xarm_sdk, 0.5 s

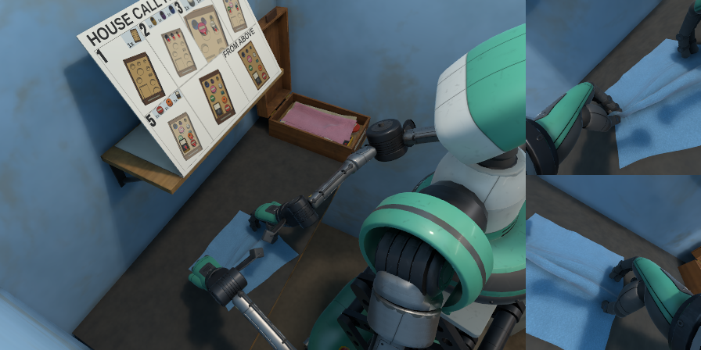R 423 192 16, 3 8 -100, 100 -2 2, 49, tips 15 15 124, 24 78 125, 6 79 125, -10 40 66, -22 39 60. L 416 386 20, 5 -8 -100, -100 1 -5, 0, tips 14 -38 125, 24 -49 125, 7 -50 125, -10 -43 56, -22 -42 51. Base. Camera 28 568 912, 47 -45 -76, -72 -70 -3
right.set_servo_cartesian([423.2, 192.2, 16.1, 178.6, -4.6, 88.8])
right.set_gripper_position(431)
right.move_thumb(15.2, 15.0, 124.5)
right.move_index(23.6, 78.3, 125.0)
right.move_middle(6.5, 79.1, 125.2)
right.move_ring(-9.7, 40.4, 66.2)
right.move_little(-21.6, 39.0, 59.8)
left.set_servo_cartesian([416.5, 386.1, 20.5, -177.1, -4.3, -90.9])
left.set_gripper_position(0)
left.move_thumb(13.6, -37.5, 125.1)
left.move_index(24.0, -48.8, 125.2)
left.move_middle(7.0, -50.2, 125.2)
left.move_ring(-9.9, -42.6, 56.1)
left.move_little(-21.7, -41.7, 51.0)
base.move(0.0, 0.0, 0.0)

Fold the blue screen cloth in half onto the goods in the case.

right.set_servo_cartesian([423.2, 192.3, 13.7, 179.2, -4.9, 88.8])
right.set_gripper_position(328)
right.move_thumb(15.1, 23.0, 124.4)
right.move_index(23.6, 70.3, 125.0)
right.move_middle(6.5, 71.1, 125.0)
right.move_ring(-9.7, 40.7, 65.9)
right.move_little(-21.2, 38.8, 59.5)
left.set_servo_cartesian([416.5, 386.2, 20.2, -177.2, -4.3, -90.9])
left.move_thumb(16.8, -58.9, 117.0)
left.move_index(20.7, -39.1, 121.0)
left.move_middle(5.6, -41.8, 120.7)
left.move_ring(-10.0, -42.9, 56.0)
left.move_little(-21.3, -41.6, 51.4)
base.move(0.1, 0.0, 0.0)
